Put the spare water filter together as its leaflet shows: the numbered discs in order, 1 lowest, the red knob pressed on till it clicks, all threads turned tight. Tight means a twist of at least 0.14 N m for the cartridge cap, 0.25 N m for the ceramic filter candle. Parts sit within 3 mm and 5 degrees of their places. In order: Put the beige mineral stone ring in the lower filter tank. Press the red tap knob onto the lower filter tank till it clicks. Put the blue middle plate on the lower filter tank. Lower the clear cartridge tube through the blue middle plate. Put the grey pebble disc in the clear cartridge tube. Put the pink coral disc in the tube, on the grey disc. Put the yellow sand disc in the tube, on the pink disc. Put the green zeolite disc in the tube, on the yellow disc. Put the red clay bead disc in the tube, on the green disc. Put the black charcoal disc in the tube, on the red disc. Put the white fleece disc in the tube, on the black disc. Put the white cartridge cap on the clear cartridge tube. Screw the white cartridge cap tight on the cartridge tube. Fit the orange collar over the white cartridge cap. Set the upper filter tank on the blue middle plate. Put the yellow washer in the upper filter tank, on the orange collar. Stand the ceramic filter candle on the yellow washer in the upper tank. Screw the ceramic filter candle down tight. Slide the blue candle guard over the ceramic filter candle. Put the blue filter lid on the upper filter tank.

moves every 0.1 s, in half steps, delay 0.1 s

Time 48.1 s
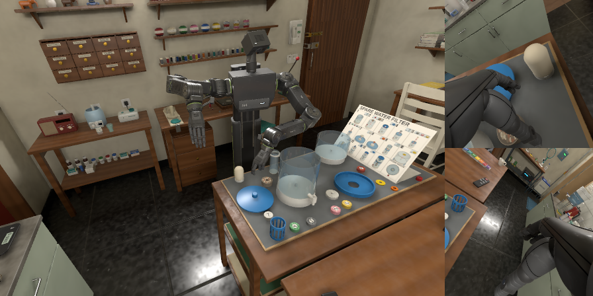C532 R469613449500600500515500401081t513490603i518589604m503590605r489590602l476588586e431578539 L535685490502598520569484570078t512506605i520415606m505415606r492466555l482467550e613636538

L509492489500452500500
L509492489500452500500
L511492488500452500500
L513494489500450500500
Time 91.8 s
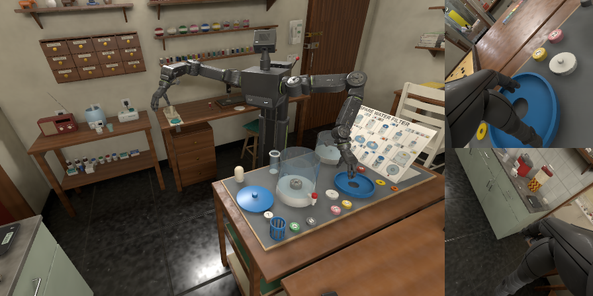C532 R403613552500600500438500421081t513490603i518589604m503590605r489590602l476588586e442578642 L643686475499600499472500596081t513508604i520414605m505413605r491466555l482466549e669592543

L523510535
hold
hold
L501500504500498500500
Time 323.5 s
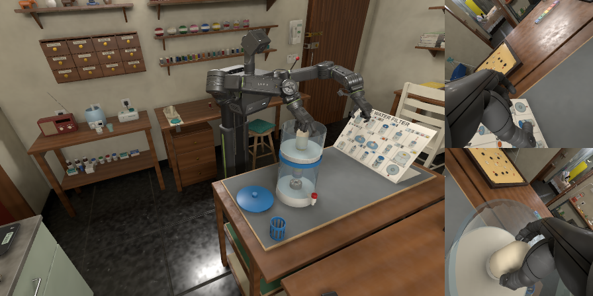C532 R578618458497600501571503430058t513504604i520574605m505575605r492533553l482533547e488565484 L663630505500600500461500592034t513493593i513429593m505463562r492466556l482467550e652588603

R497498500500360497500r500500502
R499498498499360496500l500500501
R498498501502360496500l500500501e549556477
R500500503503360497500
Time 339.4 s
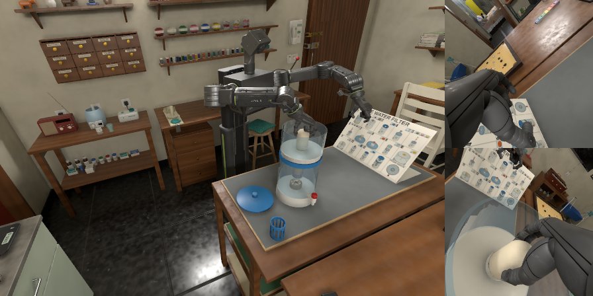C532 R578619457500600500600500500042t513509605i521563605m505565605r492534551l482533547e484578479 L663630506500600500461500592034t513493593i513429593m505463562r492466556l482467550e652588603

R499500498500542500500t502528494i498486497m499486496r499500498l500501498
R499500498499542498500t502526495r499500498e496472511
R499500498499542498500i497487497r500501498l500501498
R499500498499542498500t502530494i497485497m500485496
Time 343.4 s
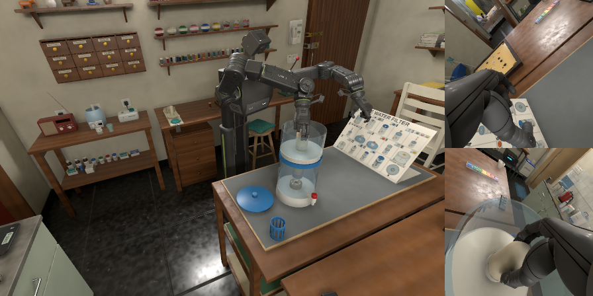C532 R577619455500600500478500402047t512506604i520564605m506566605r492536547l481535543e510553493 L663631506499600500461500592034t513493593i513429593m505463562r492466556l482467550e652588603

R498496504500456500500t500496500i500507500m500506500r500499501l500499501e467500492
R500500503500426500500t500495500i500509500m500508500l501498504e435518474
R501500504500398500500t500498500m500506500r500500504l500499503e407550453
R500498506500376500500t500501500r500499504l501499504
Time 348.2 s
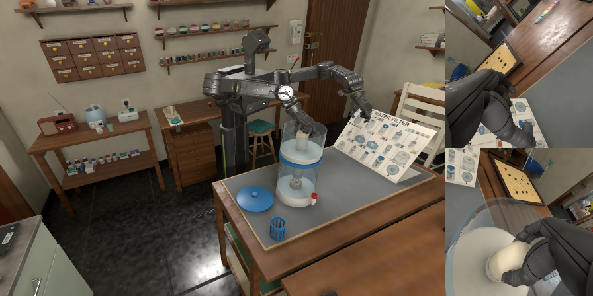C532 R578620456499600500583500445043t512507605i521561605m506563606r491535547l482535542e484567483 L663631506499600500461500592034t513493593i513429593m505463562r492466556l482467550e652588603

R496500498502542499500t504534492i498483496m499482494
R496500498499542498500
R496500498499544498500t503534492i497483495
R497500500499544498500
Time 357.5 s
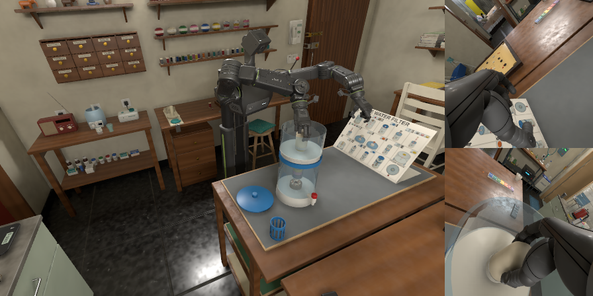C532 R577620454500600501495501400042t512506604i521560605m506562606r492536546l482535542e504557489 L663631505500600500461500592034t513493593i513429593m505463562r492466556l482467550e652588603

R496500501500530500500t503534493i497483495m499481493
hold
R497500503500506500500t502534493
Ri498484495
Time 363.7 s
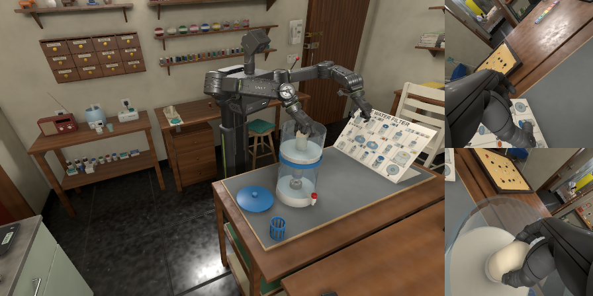C532 R577620455500600501570500429043t511506604i520561605m506562605r491535547l482535543e486566483 L663630506500600500461500592034t513493593i513429593m505463562r492466556l482467550e652588603

R499500498500544500500
R497500500499542498500
R497498500499542498500
R497498500499542498500
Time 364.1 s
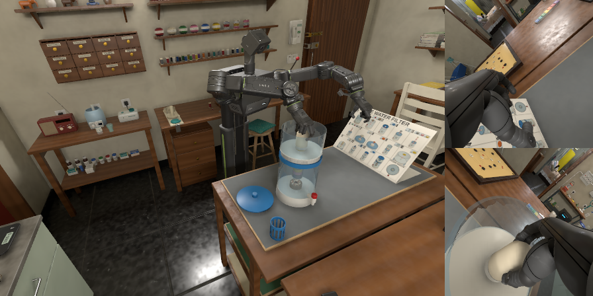C532 R577620455500600501551501414043t511506604i520561605m506562605r491535547l482535543e490565483 L663630506500600500461500592034t513493593i513429593m505463562r492466556l482467550e652588603

R497500500500542500500t506535492m499483494r500501500
R498500501500542500500e542478512
R497500500500544500500
R498500501498544501500
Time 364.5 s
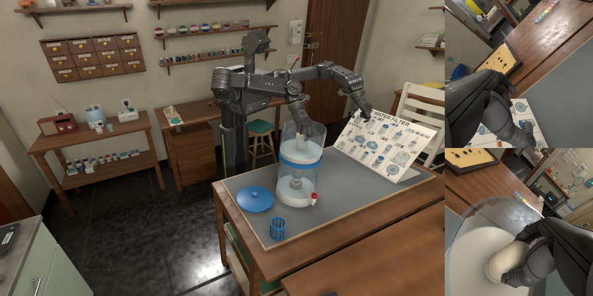C532 R577620455500600501530501405043t512506604i520561605m505562605r491536547l482535543e494563484 L663630506500600500461500592034t513493593i513429593m505463562r492466556l482467550e652588603

R498500501498542501500
R498500501498542501500e544480518
R496500501500542500500e546472523
R496500501500542500500e550468528
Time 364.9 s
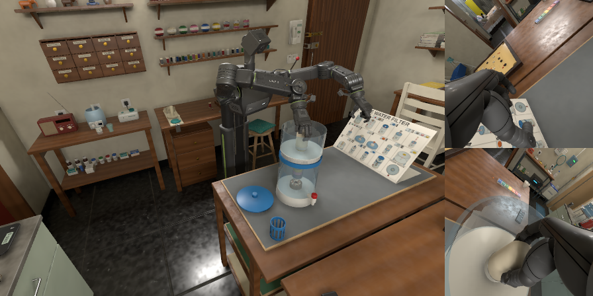C532 R577620455500600501507501400043t512506604i520561605m505562605r491536547l482535543e500560486 L663630506500600500461500592034t513493593i513429593m505463562r492466556l482467550e652588603

R496500501500544500500
R496500501498540501500e548480525
R498500501497530500500
R498500501
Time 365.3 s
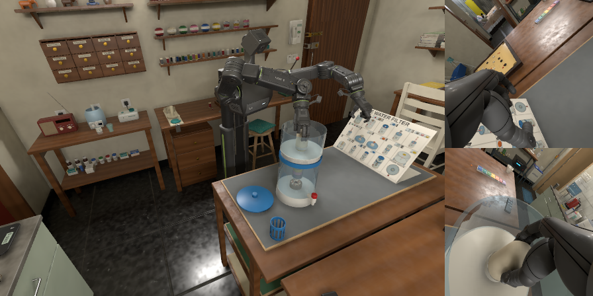C532 R577620455500600501484501401043t513506604i520561605m505562605r491536547l482535543e507556490 L663630506500600500461500592034t513493593i513429593m505463562r492466556l482467550e652588603

hold
R498500501500502500500
hold
hold
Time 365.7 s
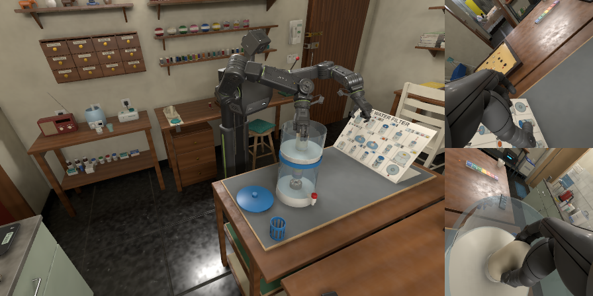C532 R576620455500600500476500403043t512506604i520561605m505562605r491536547l482535543e509554492 L663630506500600500461500592034t513493593i513429593m505463562r492466556l482467550e652588603

R498496501t503527496i498487497m500487496e507496505
R498490501t501509500i499495499m500496499e507490508
R500490503500492500500t500499500i500501500m500501500e501490507
R501490504500484500500t500499500i500501500m500501500
R501492507499472498500t500499500i500502500m500502500
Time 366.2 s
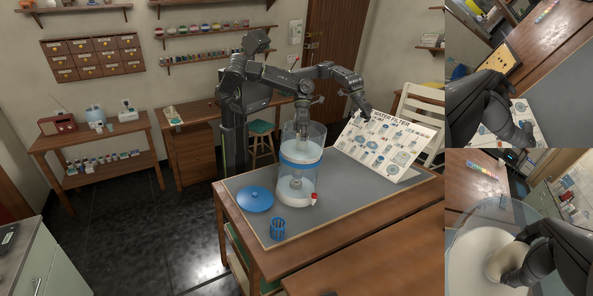C532 R577620455500600501477501403045t512505605i520562605m505563605r491536547l482535543e510553493 L663631505500600500461500592034t513493593i513429593m505463562r492466556l482467550e652588603

R501494507499456498500t500498500i500502500m500502500
R501498507500426500500t500496500i500507500m500507500r500499501l500500501e437522472
R501498507500396500500i500512500m500511500r500499504l500499503e406554452
R500498506500376500500t500501500i500510500m500510499r500499503e388582440
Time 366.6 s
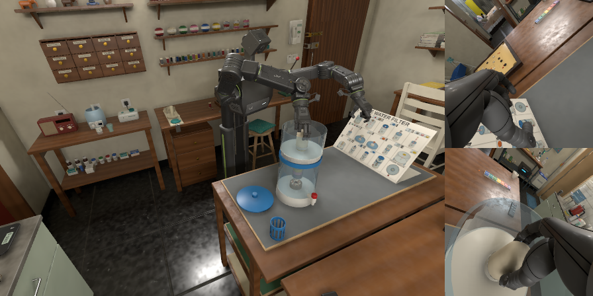C532 R577619455500600500500500400052t512502605i520566606m505567606r491536547l482535543e504553492 L663630506500600500461500592034t513493593i513429593m505463562r492466556l482467550e652588603

R497498503499366498500i500504500m500504500r500499505l501499504
R494498502499362498500t500503500r500499504l500500503
R495498504499362498500t500502500m500498500r500499504
R495498504499360498500r500500502
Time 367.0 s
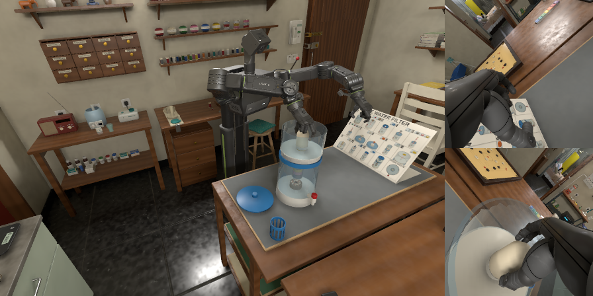C532 R578619456499600501564502424060t513503604i520575606m505575605r492534553l482534548e488565483 L663630505500600500461500592034t513493593i513429593m505463562r492466556l482467550e652588603

R497498503500360497500r500500502l500500501
R497498503500360497500r500500501
R497498503502360496500e549556477
R498498504503358497500l501499501
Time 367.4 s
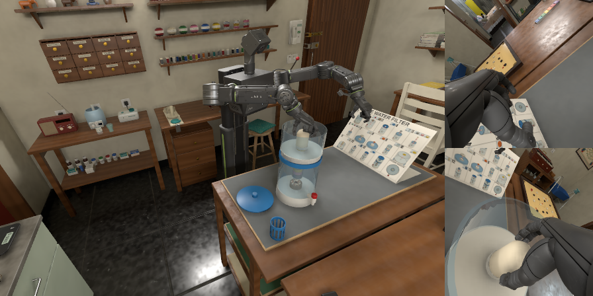C532 R577619457497600500599503489058t513504604i520574606m505574605r492534555l481534549e483578479 L663630506500600500461500592034t513493593i513429593m505463562r492466556l482467550e652588603

R500498506503364497500e594532490
R501498507503400495500
R500498506502442496500
hold
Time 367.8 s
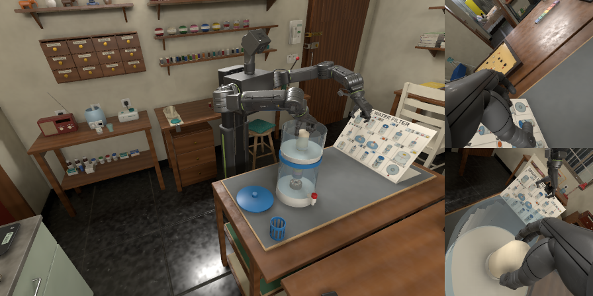C532 R577619457499600500582501557058t513504604i520574606m505574605r492534556l482533550e495583476 L663630505500600500461500592034t513493593i513429593m505463562r492466556l482467550e652588603

hold
hold
hold
R501502504500502500500t500503500i500499500m500497500
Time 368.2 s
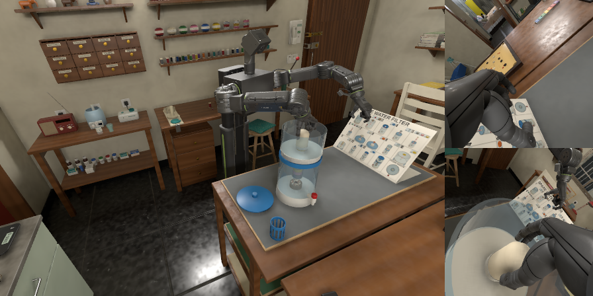C532 R577619457500600500575500566058t513504604i520574606m505574605r492534556l482533550e497584476 L663630506500600500461500592034t513493593i513429593m505463562r492466556l482467550e652588603

R502502506500506500500t500505500i500496500m500495500
R501502504500508500500t500505500m500495500
R498500504500512500500t500501500i500496500m500495500
R498500501500516500500t501500500i500496500m500495500
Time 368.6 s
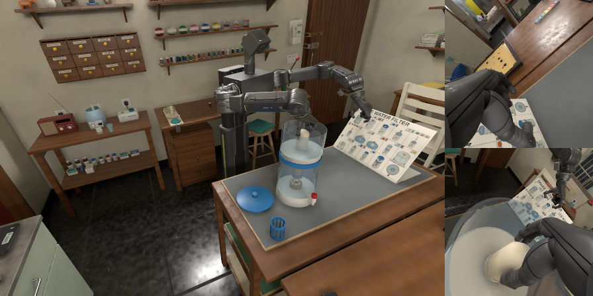C532 R578619458500600500577500564053t512505604i520571606m505570605r492534556l482533550e497584476 L663630505500600500461500592034t513493593i513429593m505463562r492466556l482467550e652588603

R498498501500522500500t501500500i500496500m500495500
R498498501500530500500i500496500m500495500e480490501
R498498501500540500500i500495500m500495500
R500502500500546500500i500495500m501500500
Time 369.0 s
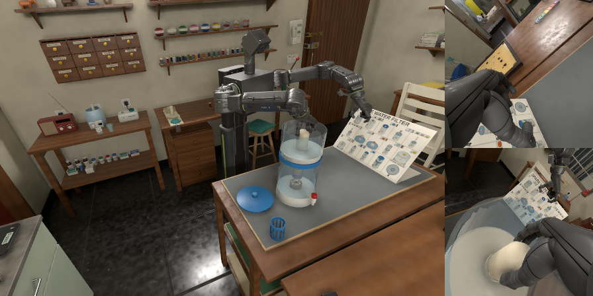C532 R578619457500600500583500555049t512504604i520567606m505565605r492534556l482533550e494584476 L663630506500600500461500592034t513493593i513429593m505463562r492466556l482467550e652588603

R500504500502548499500t500501500i500494500m500501500
R500506500500550497500i500494500
R499508498499550498500t500507500i499497499m499496499e471484506
R499506498499550498500t501520499i498492498m500490498r500500498l500500498
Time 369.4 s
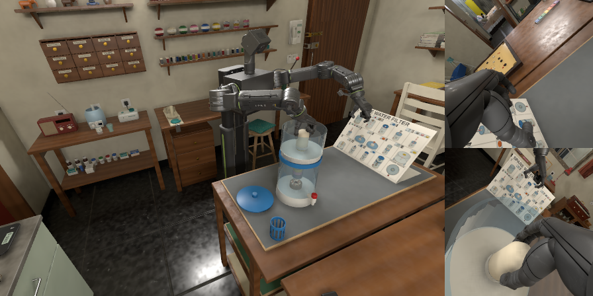C532 R578620457499600501595500532047t512504604i521562606m505565606r492534556l482533550e489582477 L663630506500600500461500592034t513493593i513429593m505463562r492466556l482467550e652588603

R499502498499548498500t503531495i498487496m500486496
R499502498500548500500t503534493i498484496m500485495r500500497l501500498
R499502498500548500500i498483496m499484495l501500498
R499502498500548500500r500500498
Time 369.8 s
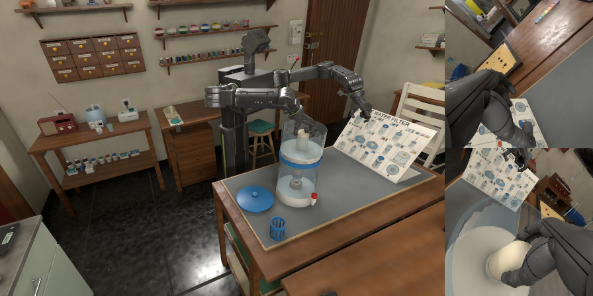C532 R578620457500600500600500505043t512507604i520561605m506563605r492534554l482533548e485579478 L663630506500600500461500592034t513493593i513429593m505463562r492466556l482467550e652588603

R499500498500548497500r500500498l500500498e492470512
R499500498500548497500r500500498l500500498
R499502498499548498500
R499502498500546500500r500500498l500501498
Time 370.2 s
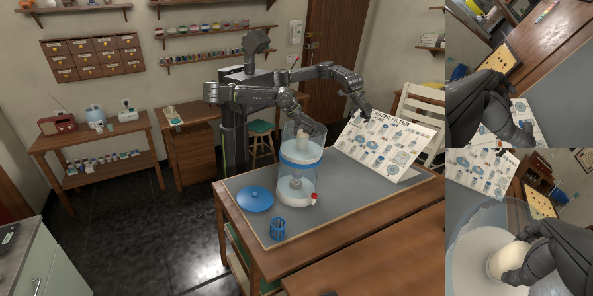C532 R578620456500600501598500479042t512507605i521561605m505563605r492533551l482533546e483574480 L663630506500600500461500592034t513493593i513429593m505463562r492466556l482467550e652588603

R499502498500546500500
R499502498500548500500
R497500497500548500500r500501498l500501499e512484505
R497500497500548500500
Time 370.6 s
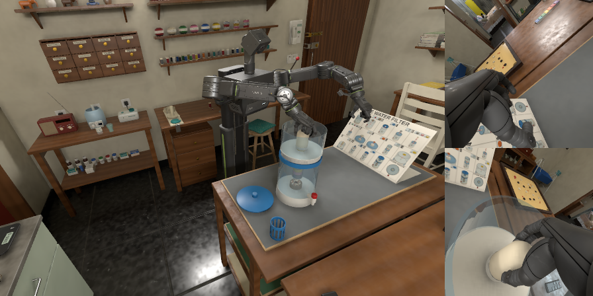C532 R578621456500600501589500455042t512507605i520561606m505563605r492533549l482534544e483569482 L663630506500600500461500592034t513493593i513429593m505463562r492466556l482467550e652588603

R497500497499548498500
R496500498499548498500
R496500498499548498500t503530494i498484496m500486495r500501499e524490503
R496500498500548500500t504532493i498483495m500485495e526498499
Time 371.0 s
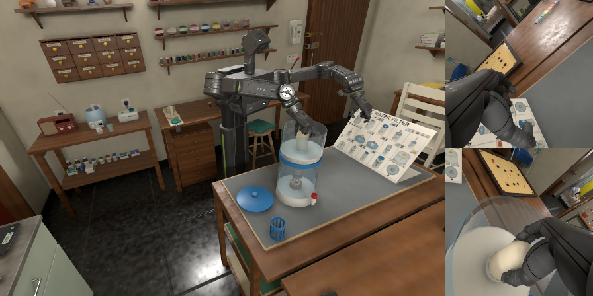C532 R578621456500600501574500433042t512507605i520561606m505563605r492534548l482535543e485567483 L663630506500600500461500592034t513493593i513429593m505463562r492466556l482467550e652588603

R496500498500548500500t504533493m500484495
R496500498500548500500r499501500
R496500498500548500500i497483495
R497500500498548501500
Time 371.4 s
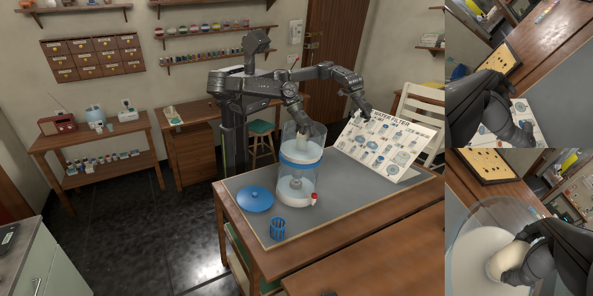C532 R578621455500600501554501416042t513507605i521561605m505563605r492535547l482535543e489566483 L663630506500600500461500592034t513493593i513429593m505463562r492466556l482467550e652588603

R496500501498548501500
R496500501499548498500e543476513
R496500501499548498500
R494500500499548498500
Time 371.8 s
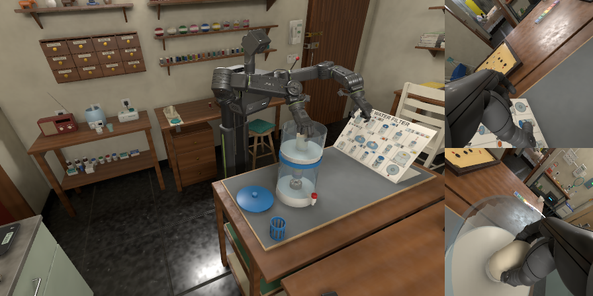C532 R577621455500600501530501405042t513507605i520561605m505563605r491536547l482535543e494563484 L663630506500600500461500592034t513493593i513429593m505463562r492466556l482467550e652588603

R496502501500548500500t502530494i498484496m500486495e547484512
R496502501500548500500t502532493i498483495m500485495e550480518
R496502501500548500500t502533492e555474524
R496502501498548501500m500484495e556472528
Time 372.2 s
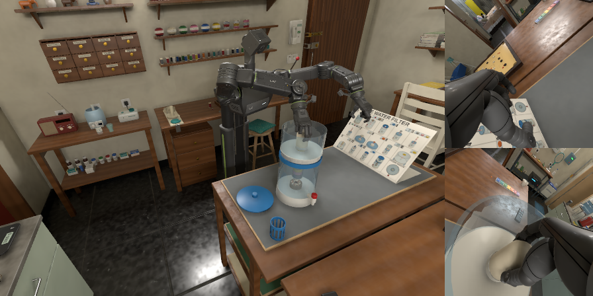C532 R577621455501600501504501400042t513507605i521561605m505563605r491536547l482535543e501560487 L663630506500600500461500592034t513493593i513429593m505463562r492466556l482467550e652588603

R494502502498546501500i497483495e554472530
R496502501498534501500
hold
R496502501
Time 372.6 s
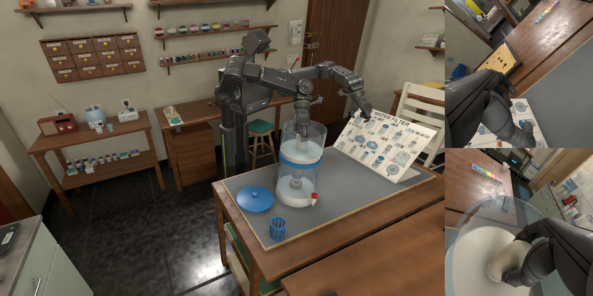C532 R577621455500600500479500402042t512507604i521561605m505563605r491536547l482535543e509555491 L663630506500600500461500592034t513493593i513429593m505463562r492466556l482467550e652588603

hold
hold
R496494501t503525496i498487497m500488496e505496506
R496488501503498500500t501509500i499495499m500496499e505490509
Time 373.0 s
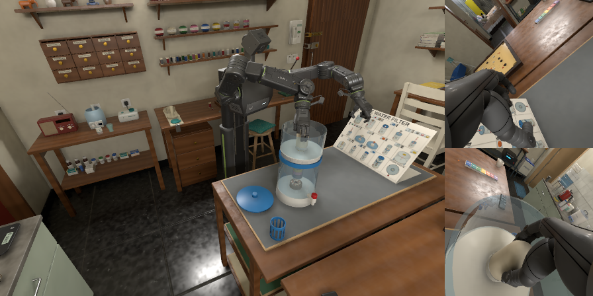C532 R577621455500600500476500403042t512507604i521561605m505563605r491536547l482535543e510555492 L663631506499600500461500592034t513493593i513429593m505463562r492466556l482467550e652588603

R497488503503492500500t500499500i500501500m500501500e499490508
R498488504500482500500t500499500i500501500m500501500
R500490506500470500500t500499500i500502500m500502500
R500494506500456500500t500499500i500502500m500502500
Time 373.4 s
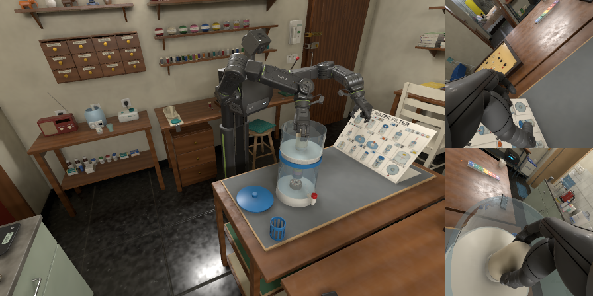C532 R577620455500600501479501402047t512505604i521563605m505565606r491536547l482535543e509553493 L663631505499600500461500592034t513493593i513429593m505463562r492466556l482467550e652588603

R501498504500428500500t500496500i500507500m500506500r500500501l500500501
R502500506500398500500i499512500m500509500r500499504l500499503e409552452
R501498504500378500500t500499500i499510500m500507500r500499503e390582439
R498498504499368498500t500502500i499504500r500499505l501498503
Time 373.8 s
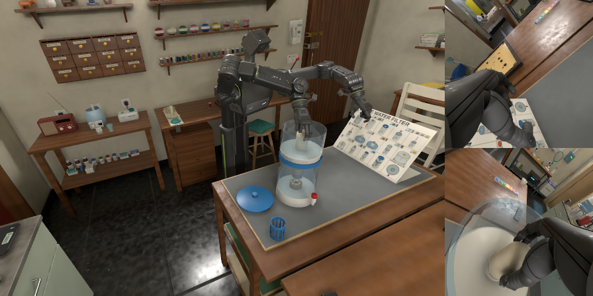C532 R577619456499600501514501401056t512502604i521570606m505571606r491535549l482535544e501555490 L663630506499600500461500592034t513493593i513429593m505463562r492466556l482467550e652588603

R496498501499366498500r500499504l501499503
R497498503499364498500r500499504
R498496504500364497500r500500502
R498496504500364497500r500500502l500500502
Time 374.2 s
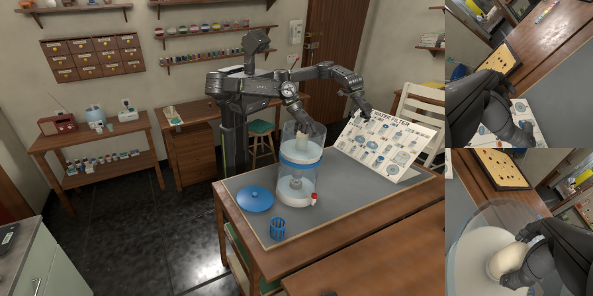C532 R578619456498600501576503435058t512504604i520574606m505574606r491534554l482533548e486568482 L663630505500600500461500592034t513493593i513429593m505463562r492466556l482467550e652588603

R497498503500364497500
R497500503502362496500e543560476
R497500505503362497500
R498498507503368497500e589534487
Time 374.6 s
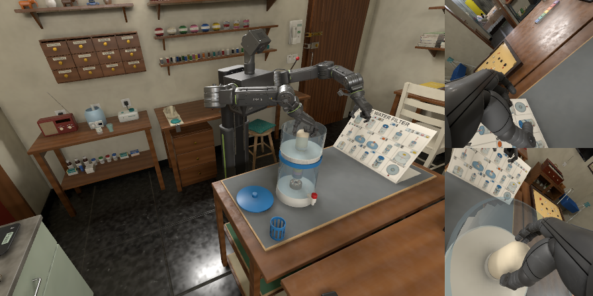C532 R577619457497600500600503504058t512504604i520574606m505574606r491534556l482533550e485579478 L663630505500600500461500592034t513493593i513429593m505463562r492466556l482467550e652588603

R499498508502402496500
R500498506502442496500
R498498504
Rt500501500
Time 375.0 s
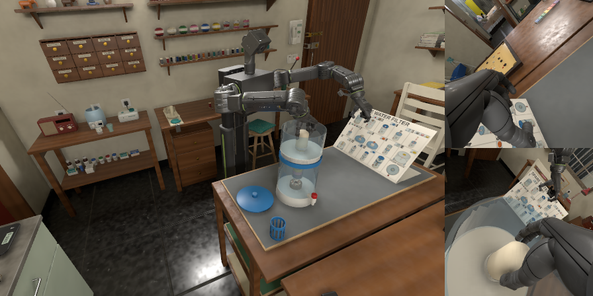C532 R578619457499600500581501559058t512503604i520574606m505574606r491534556l482533550e495584476 L663631505500600500461500592034t513493593i513429593m505463562r492466556l482467550e652588603

hold
hold
R500500503500502500500t500504500m500497499
R498500504500506500500t500506500i500497499m500495499
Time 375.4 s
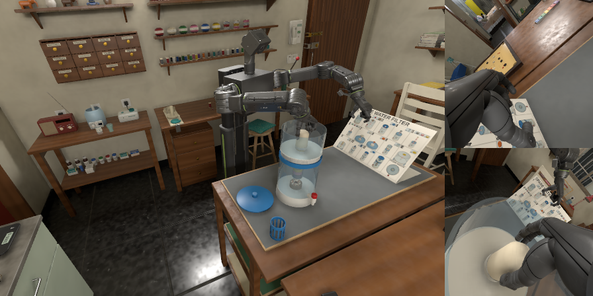C532 R578619457500600500579500562058t512504604i520574606m505574606r491534556l482533550e496584476 L663630506500600500461500592034t513493593i513429593m505463562r492466556l482467550e652588603

R498500504500508500500t500501500i500497500m500495500
R498500504500512500500i500496500m500495500
R500500503500516500500i500495500m500495500
R498500501500522500500m500495500
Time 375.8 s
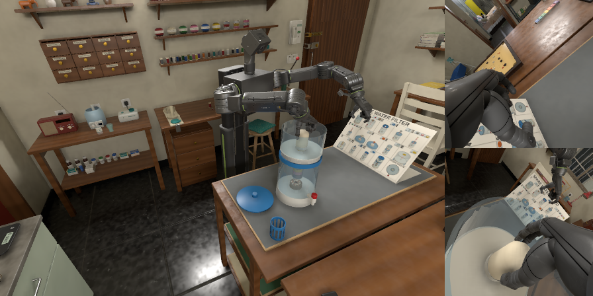C532 R578619457500600500581500558052t512505604i520571606m505568605r491534556l482533550e495584476 L663630505500600500461500592034t513493593i513429593m505463562r492466556l482467550e652588603

R498498501500530500500i500495500m500495500
R498498501499540498500i500495500m500495500e473488502
R500500500499546498500i500495500m500501500
R500504500499548498500i500495500m500501500
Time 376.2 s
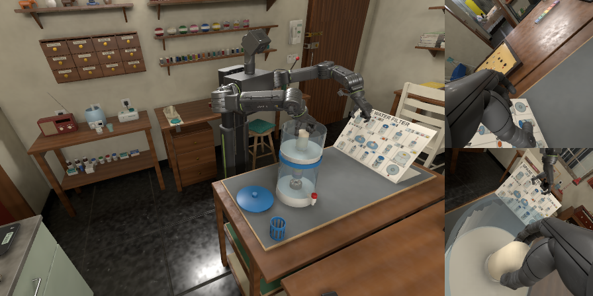C532 R578619457499600500590501543047t512504604i520564605m505564605r491534556l482533550e492583476 L663630506500600500461500592034t513493593i513429593m505463562r492466556l482467550e652588603

R499508498500550497500i500498500
R499508498502552499500t501513500i499495499m500493499r500500499l500500499
R499506498502556499500t502526497i499489498m500488497r500500497l501500498e477476510
R499502498500562500500t503534493i498484496m499484495
